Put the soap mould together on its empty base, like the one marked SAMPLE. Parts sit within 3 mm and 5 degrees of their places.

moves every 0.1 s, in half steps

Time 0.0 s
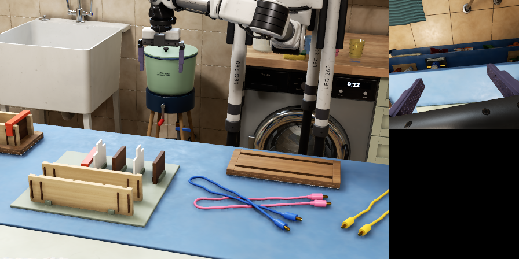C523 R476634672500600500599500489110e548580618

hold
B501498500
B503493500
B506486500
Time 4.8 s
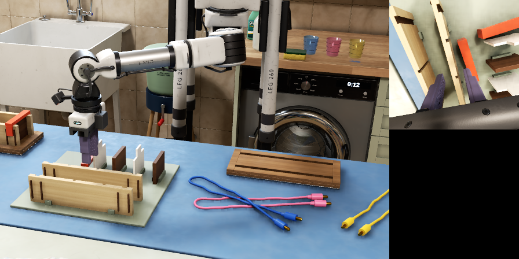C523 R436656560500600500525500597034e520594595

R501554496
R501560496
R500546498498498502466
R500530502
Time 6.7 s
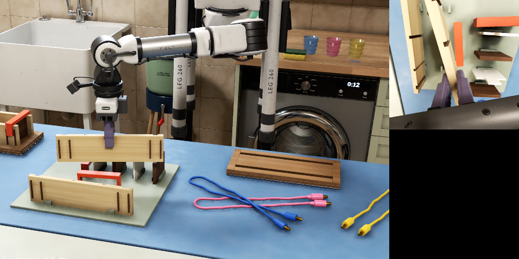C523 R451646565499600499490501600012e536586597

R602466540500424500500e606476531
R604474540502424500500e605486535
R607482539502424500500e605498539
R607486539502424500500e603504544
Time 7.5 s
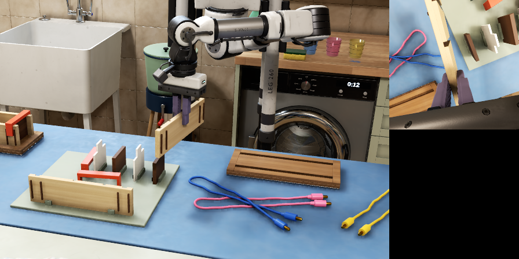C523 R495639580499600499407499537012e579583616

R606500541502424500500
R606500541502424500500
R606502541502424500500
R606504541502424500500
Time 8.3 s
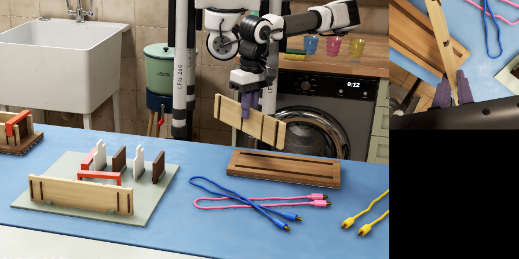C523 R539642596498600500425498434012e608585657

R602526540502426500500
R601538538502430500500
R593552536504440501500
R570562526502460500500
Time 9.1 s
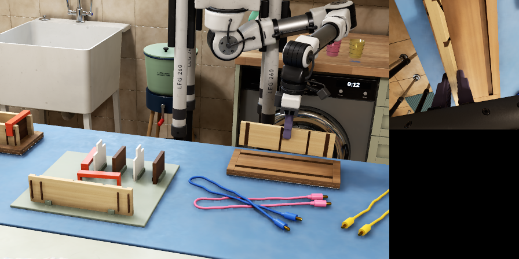C523 R566660606497600500475499403012e614592683

hold
hold
R498498500
R498500500
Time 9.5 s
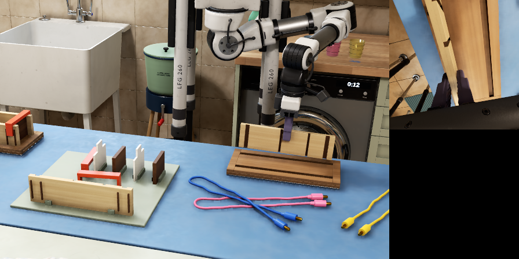C523 R566661606497600500475499403012e614592683

R500504500
R502508500
R502510500
R502510500500498498500
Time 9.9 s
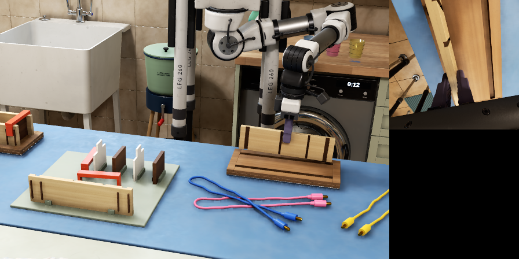C523 R566663606497600500475499403012e614593683

R502512500
R502512500
R502510500
R504508499
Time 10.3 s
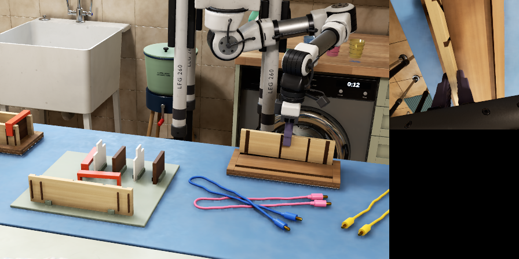C523 R567665606498600500476500403012e615593682

R507506497
R504506499500500498500
R500506500499500496500
R496508499
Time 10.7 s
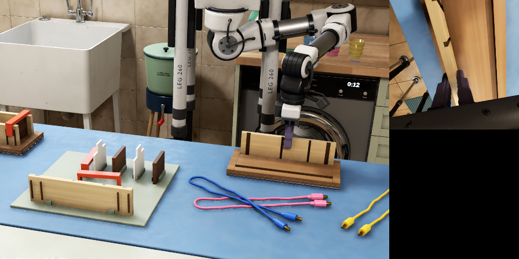C523 R567667606500600500476500403012e615594682

R496508499498500498500
hold
hold
R498500500500500500513
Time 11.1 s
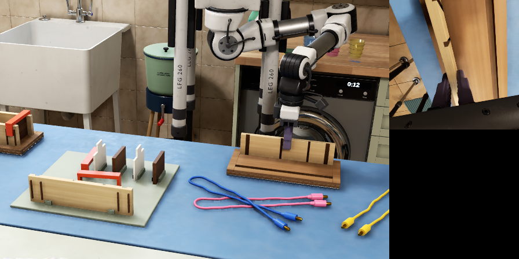C523 R567668606501600500476500403012e615594681

hold
hold
hold
hold
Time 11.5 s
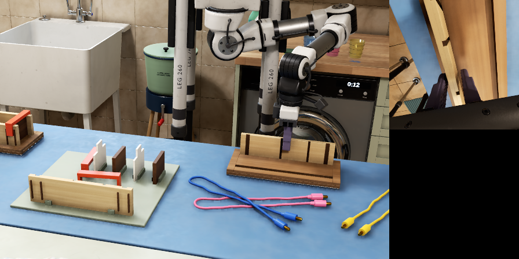C523 R567668606501600500476500403025e615594681

R500484500
R500460500500500500509
R489434494
R470420486e492466480
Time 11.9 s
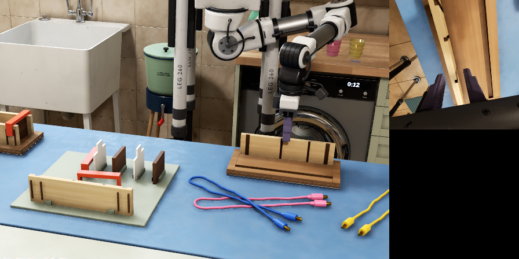C523 R565658605501600500476500403034e614590682

R444430473
R422452461
R407472454
R403484453
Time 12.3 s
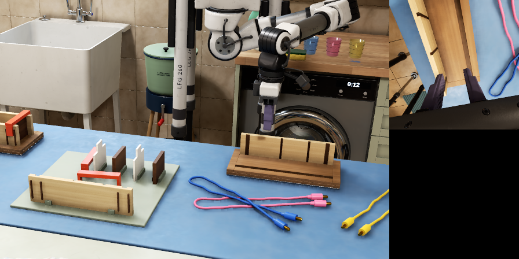C523 R548649597501600500476500403034e610583667

R401490452
R402494450e467516386
R402498450e463532385
R402502450e451520393
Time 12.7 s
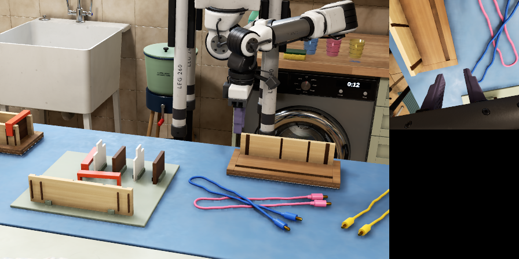C523 R527647587501600500476500403034e602584643

R404502451e439498403
R402500450e432494407
R402500450e427496413
R402502450e424500420
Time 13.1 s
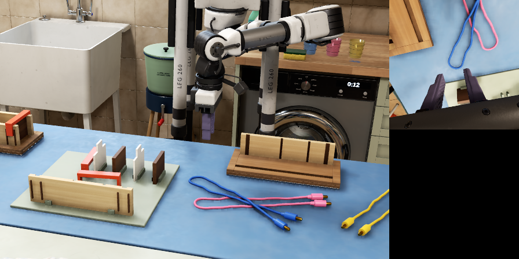C523 R507648578501600500476500403034e588583624

R402500450e419502425
R401500452e416504431
R401500452
R402504450
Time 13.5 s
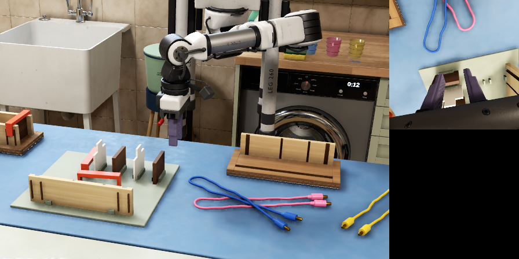C523 R486648568501600500476500403034e569584609

R402504450
R402504450
R402502450
R404504451
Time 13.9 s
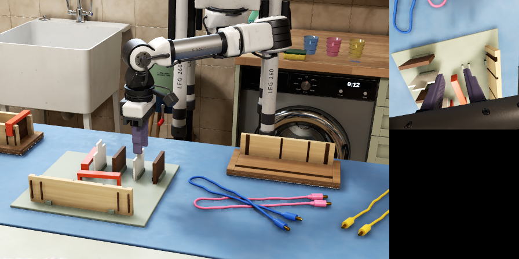C523 R465648558500600500476500403034e548586600

R404508451
R402510450
R402512450
R404516449
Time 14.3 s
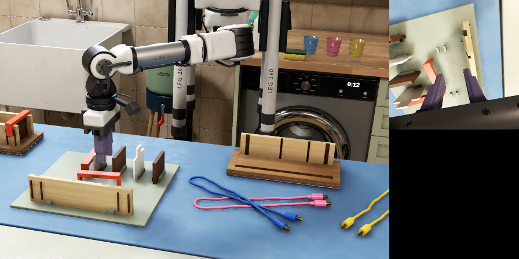C523 R444650548500600500476500403034e525591596

R417522455
R435528465
R461530478
R486528489
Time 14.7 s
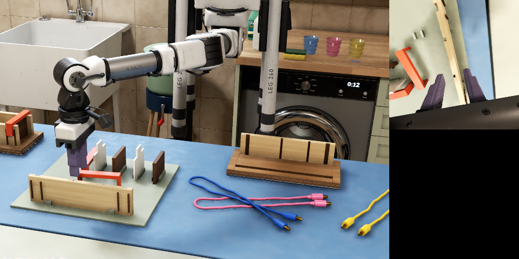C523 R432655543500600499476499403034e506597597

R499520496
hold
hold
hold
R502522502
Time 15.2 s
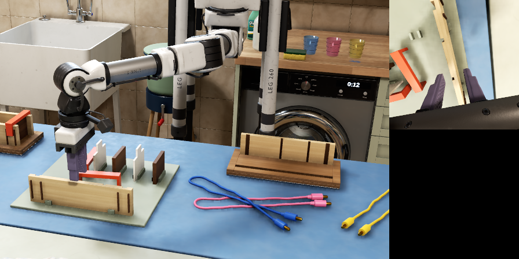C523 R432657542500600499476499403034e505598597

R502544502
R502550500
R500540500502500500466
R502526500
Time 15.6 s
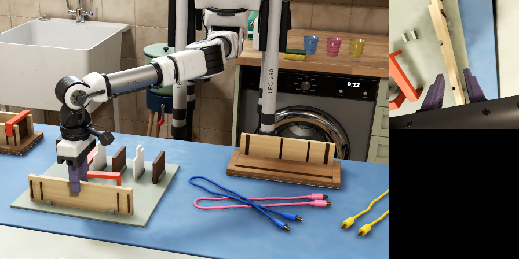C523 R432666543500600499476499403034e506602596

R500518500
hold
hold
R500500500
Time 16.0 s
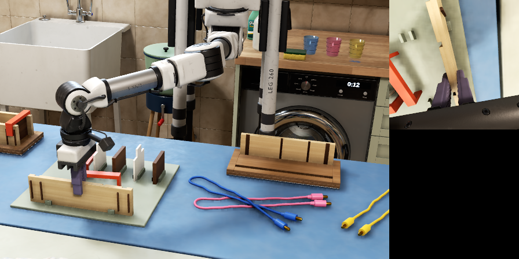C523 R433668543500600500476500403012e506604596

hold
hold
R500476500
R504450501
R515420505
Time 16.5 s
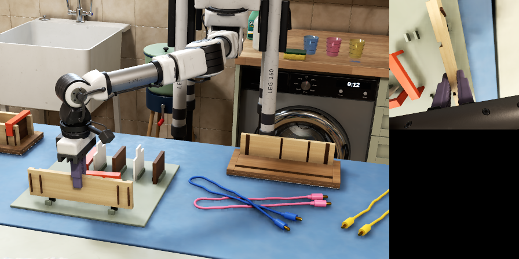C523 R433662543500600499476499403012e506601596

R533408510
R555410519
R576426527500500500500
R590444532
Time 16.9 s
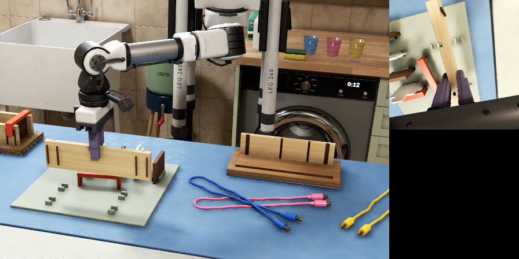C523 R446645547500600499476499403012e519590596

R595456535e610472511
R599466535502500500500e611478517
R601474536
R603480538
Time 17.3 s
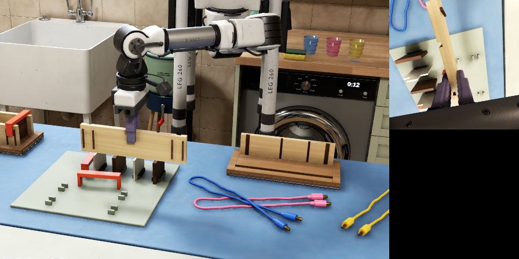C523 R466639554499600499476499403012e542585599

R603486538
R603488538502500502500
R603492536
R605494537
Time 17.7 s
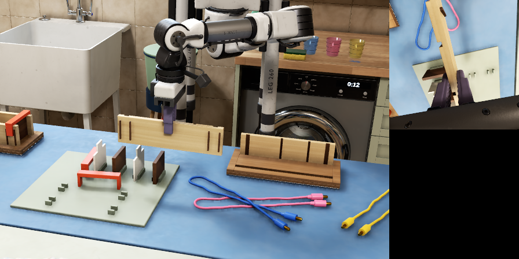C523 R488637561499600500476499403012e564581607

R605498539
R603500538
R603500536
R603502536e579512568
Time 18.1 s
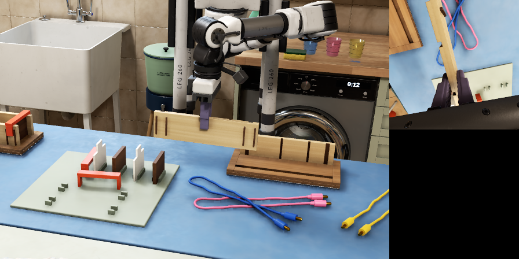C523 R509637568499600500476499403012e582580620

R603504536
R603508538
R603510538500500500500
R601514538
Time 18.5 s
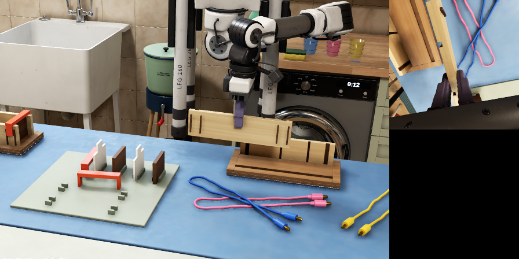C523 R531639576498600500476499403012e597583635

R599518535
R599526535502500500500
R597534535
R590548532
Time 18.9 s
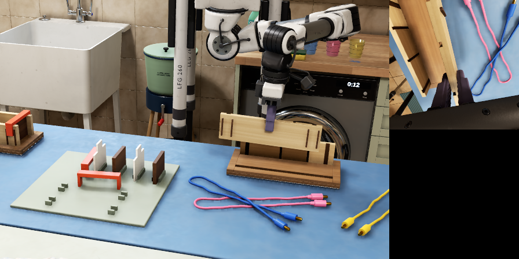C523 R552645583498600501476500403012e608588652

R576560527500500500500
R552564518e522542543
R529562510e514540521
R509548504
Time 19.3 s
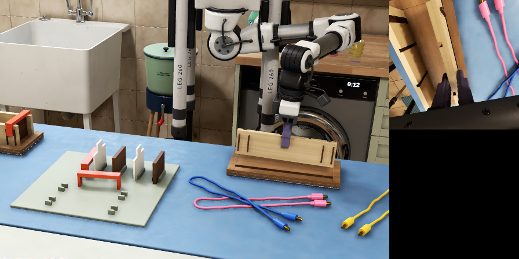C523 R562658586498600501475500403012e612596661

R502532502
R500514500
R500504500
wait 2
R500500500
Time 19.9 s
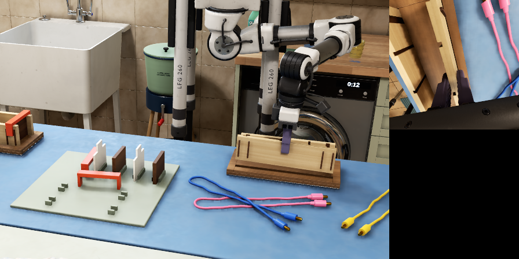C523 R562661586498600501475500403012e613598661

R498506500
R498510500
R498512500
R500510500
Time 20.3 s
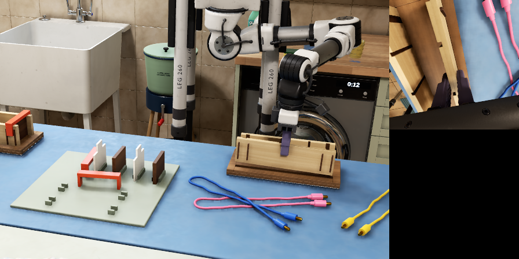C523 R561663586498600501475500403012e613599661

R500510500
R502510500
R504510501
R506508499
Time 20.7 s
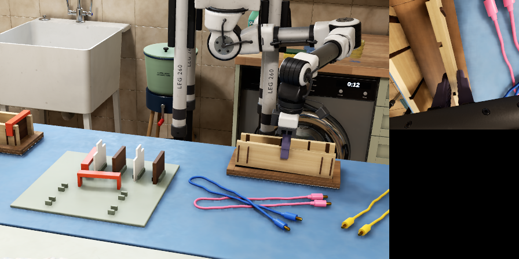C523 R562665586498600501475500403012e613600661

R504506499498500500500
R502506498498500498500
R500508500499500496500
R498508500499500496500
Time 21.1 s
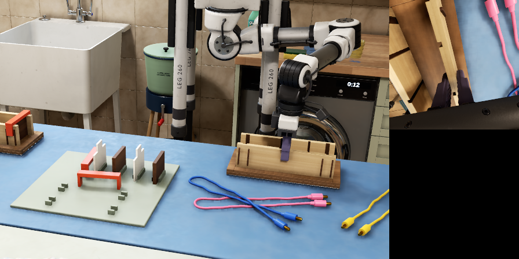C523 R562667586499600500475500403012e613601661

R498506500
hold
hold
R500500500500500500513
hold
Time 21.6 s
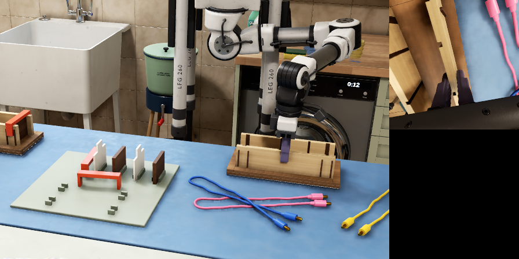C523 R562668586500600500475500403012e613600661

hold
hold
hold
hold
R500492500
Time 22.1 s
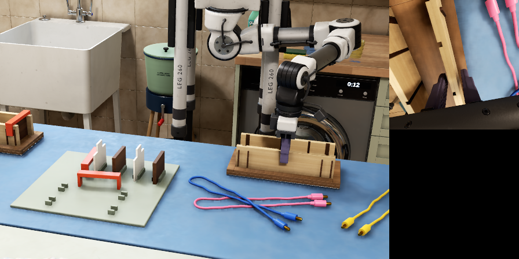C523 R562668586500600500475500403025e613600661

R500468500
R492442500500504500507
R468424498500514500500
R438426496500530500500
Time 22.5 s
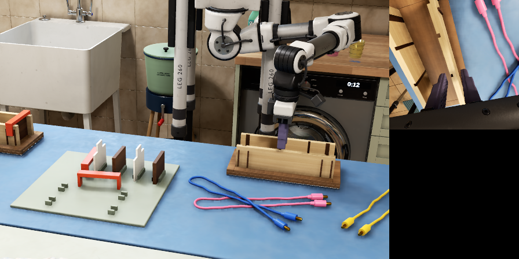C523 R557655586500600499469500405026e612595660

R412444493500548498500
R396466492500560498500
R388480491500566500500e464498414
R385488492500566502500e458508410
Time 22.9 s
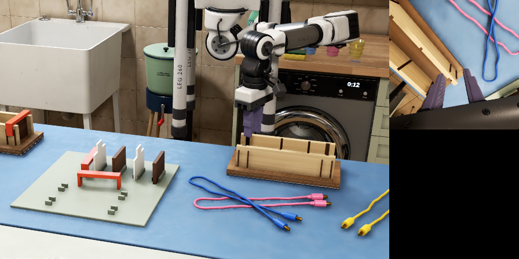C523 R535648585501600499432500427032e605591646

R385494492500566502500
R385498492500564500500
R386500490500564500500
R386502490500566500500
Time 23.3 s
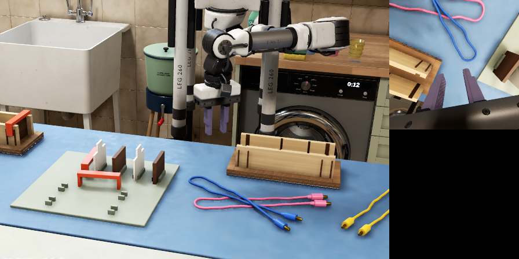C523 R511648583501600499406500465032e594592627

R385506492500566500500
R385508492500564500500
R385514492500562502500e411522424
R394522492500554502500
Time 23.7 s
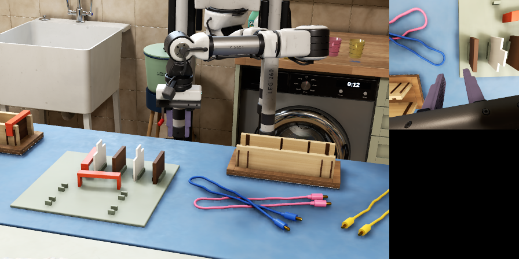C523 R487650582500600499401501511032e576594610

R418532492500538500500
R446534496500520500500
R474532499500508502500
R492526500
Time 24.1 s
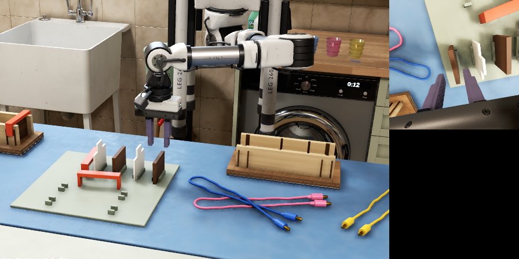C523 R477657582500600499403500525032e565598603

hold
hold
hold
hold
R500528500
